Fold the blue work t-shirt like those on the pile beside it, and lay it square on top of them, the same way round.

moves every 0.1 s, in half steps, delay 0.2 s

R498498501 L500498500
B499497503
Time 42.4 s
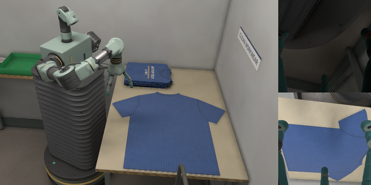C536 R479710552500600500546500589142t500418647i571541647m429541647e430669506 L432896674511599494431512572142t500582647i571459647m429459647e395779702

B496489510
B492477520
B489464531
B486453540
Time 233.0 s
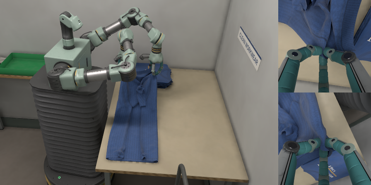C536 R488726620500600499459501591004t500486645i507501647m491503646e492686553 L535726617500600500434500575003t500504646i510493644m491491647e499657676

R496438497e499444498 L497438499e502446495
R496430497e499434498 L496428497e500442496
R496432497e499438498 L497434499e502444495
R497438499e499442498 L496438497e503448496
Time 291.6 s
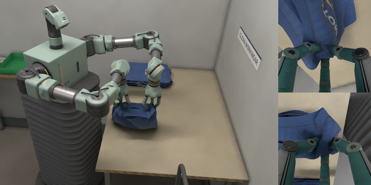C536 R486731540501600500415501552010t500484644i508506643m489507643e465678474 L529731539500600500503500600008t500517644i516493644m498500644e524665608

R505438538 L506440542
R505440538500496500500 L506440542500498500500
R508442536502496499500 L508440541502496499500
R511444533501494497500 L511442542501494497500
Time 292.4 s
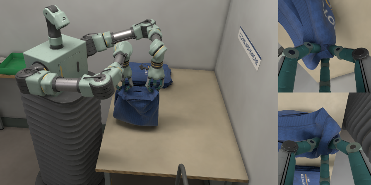C536 R489713552502600500413501549010t500484644i508506643m489507643e468663486 L532713553501600500499500600008t500517644i516493644m498500644e520653622

R534448516502480483500e497466515 L531448545502480483500
R535452515502480483500m523487483 L532450544504480482500
R536456512503478480500 L532454544504480482500
R538460512503478480500 L533460541504478482500
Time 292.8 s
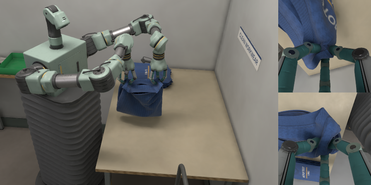C536 R494704556509600501409508541010t500484644i508506643m489506643e467657489 L537704560508600501490500599008t500517644i516494644m498500644e517648628

R539466509504478482500 L533466541504478482500
R540470508505480484500 L532470539504478482500
R540474508505478484500 L532474539505478484500
R542476507505478484500 L534474538505478484500
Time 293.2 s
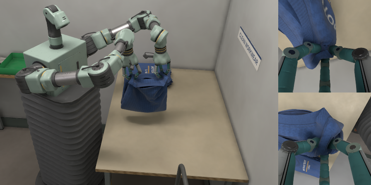C536 R501698558519598504406517529009t500484644i507506643m489506643e467653491 L543698567518598505478499598008t500517644i516494644m498500644e514645632

R546478505505476484500 L534478538505478484500
R548478504505476484500 L536478538505478484500
R551480502507476483500 L535480536508476485500
R551482502508476485500 L536482533508476485500
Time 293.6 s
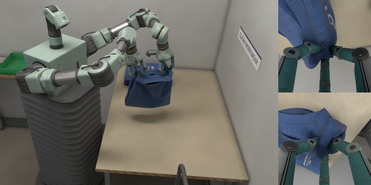C536 R509694559526596510405524518009t500484644i507506643m489506643e467652491 L550694574526596510466500594008t500517644i516494644m499500644e512643635

R550486500508478485500 L535484531508476485500
R546488498507478487500 L531488529506478486500
R542490498507480487500 L527490524507480487500
R536492499506482490500 L523490522506482490500
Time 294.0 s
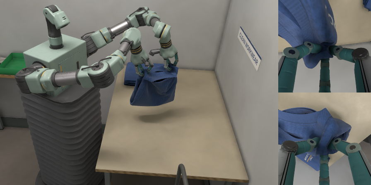C536 R518692560532593517405531506009t500484644i507506643m488505643e467654490 L556692580532593517454500589008t500517644i517495643m499500644e512641635

R531494499506484490500 L520492516507484492500
R526494498504486491500 L516492514505486493500
R521496498505490493500 L512496510503490494500
R515496499504492495500 L508496507502492495500
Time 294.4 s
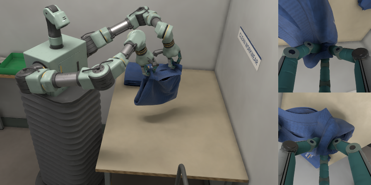C536 R525691560535591523407537498009t500484644i506506643m488505643e467656490 L561691584535591524445500583008t500517644i517495643m499500644e511640634

R508496498
L499496503
L496496502502500499500
L496496500
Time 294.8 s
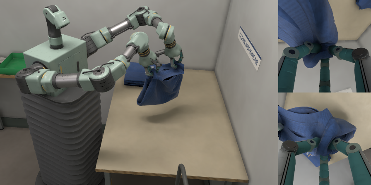C536 R529691560536589527408539494009t500484644i506506643m488505643e468657489 L563690585536589527440500580008t500517644i517495643m499500644e512640633

hold
hold
hold
hold
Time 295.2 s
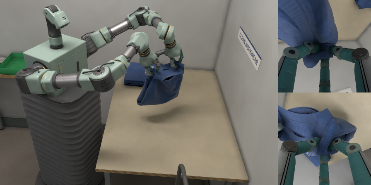C536 R529690560536589528408539494009t500484644i506506643m488505643e468658489 L563690586537589527440500580008t500517644i517495643m499500644e512640633

R495496498
L495496498
hold
R495496498
hold
hold
hold
L497496499
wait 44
B500500501
B500501506
B500502516
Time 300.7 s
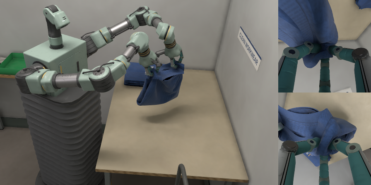C536 R529690560536589528408539494009t500484644i506506643m488505643e467657489 L563690585537589527440500580008t500517644i517495643m499500644e512640633

B499503527
B499504539
B498505549
B498506558
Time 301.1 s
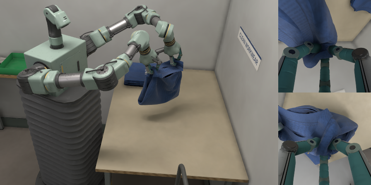C536 R529690568535589530409539489009t500484644i506506643m488505643e471657493 L562691595535589530436500577008t500517644i517495643m499500644e509640638

B498507565
B498508572
B498508577
B497508581
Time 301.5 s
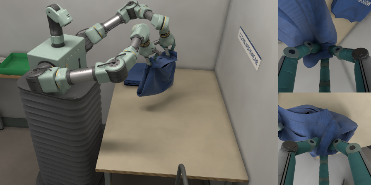C536 R526690593529589535412539473009t500484644i506506643m488505643e481657508 L555690625530589535424500565008t500517644i517495643m499500644e496640658

B497509584
B497509585
B497509583
B497509580
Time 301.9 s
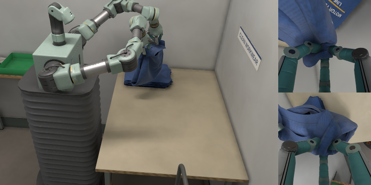C536 R516690625520589541421539454009t500484644i505506643m488505643e492657531 L536691664521589541411500546007t500517644i517496643m499500644e472640681

B498508576
Ri478484481 B498507572
B498507565
Rm525489482 B498506556
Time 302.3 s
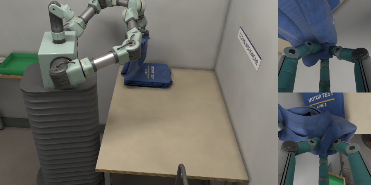C536 R499690654511589544433539437009t500484644i505506643m487504643e497657557 L510691696511589544403500524007t500516644i517496643m499500644e443640698

B499505546
B499504537
B499503526
B499502515
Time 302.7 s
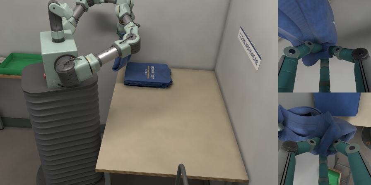C536 R484690671504589545444539427009t500484644i505506642m487504643e497657576 L489690714504589545400500509007t500516644i517496643m499500644e421640706

hold
hold
hold
hold
